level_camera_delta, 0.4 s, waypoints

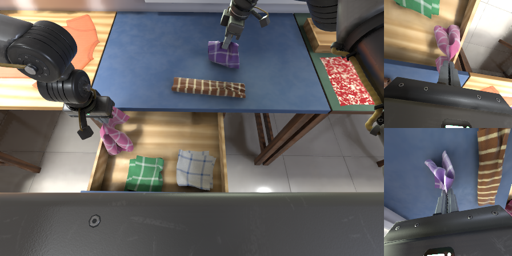R 124 471 602, -18 98 8, -17 5 -98, 3. L -278 512 304, -7 98 19, -100 -7 0, 2. Base. Head 0 62. Camera 1357, 0 88 47, 100 0 0

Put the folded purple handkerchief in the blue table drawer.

R497442489500512500503 L500500500500500500501 E499500
